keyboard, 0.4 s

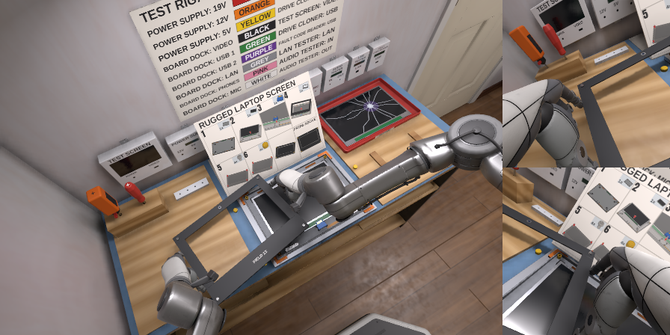R 17 856 411, -13 99 -8, -58 -1 81, 72, tips 9 -8 133, 16 113 134, 6 47 80, -11 43 72. L -263 855 187, 10 99 10, 67 1 -75, 73, tips 9 10 133, 16 -112 134, 7 -47 80, -11 -43 71. Base. Camera 1726, -9 85 53, 99 10 0

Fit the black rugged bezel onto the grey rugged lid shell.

R> d79 w31 k1 e4 x2 index 0 -1 -1 L> d65 w48 e4 l1 x3
